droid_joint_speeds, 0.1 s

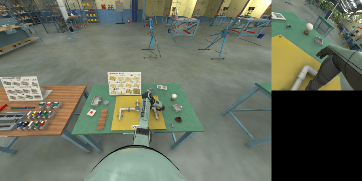R joints 10 29 67 -36 -88 77, 667 -221 54, 0 0 -100, 3 -100 0, 115, tips 19 -13 148, 30 125 149, 8 126 150, -13 48 80. Torso joints 780. Base. Head 0 45. Camera 112 0 891, 71 0 -71, 0 -100 0

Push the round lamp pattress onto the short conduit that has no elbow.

[0.02, -0.09, 0.22, 0.04, 0.07, -0.30, 0.10, 0.000, 0.039, 0.000, 0.001, -0.038, -0.001, 0.000, -0.036, -0.001, 0.000, 0.000, 0.000, 0.000, 0.000, 0.000, 0.00, 0.00, 0.00]
